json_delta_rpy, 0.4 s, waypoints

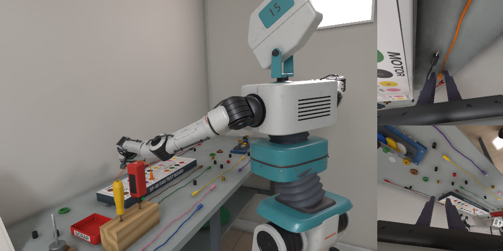R 538 -206 1074, 36 61 -71, -86 51 0, 30. L 705 383 869, 56 -43 -71, 60 80 0, 24. Base. Camera -620 779 1324, 87 -47 -17, -48 -88 -6

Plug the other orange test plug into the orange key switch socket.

{"right": {"position": {"x": 0.3, "y": -0.3, "z": -0.3}}, "left": {"position": {"x": 17.7, "y": -12.0, "z": -3.1}, "rotation": {"roll": 0.1, "pitch": 0.0, "yaw": 0.0}}}
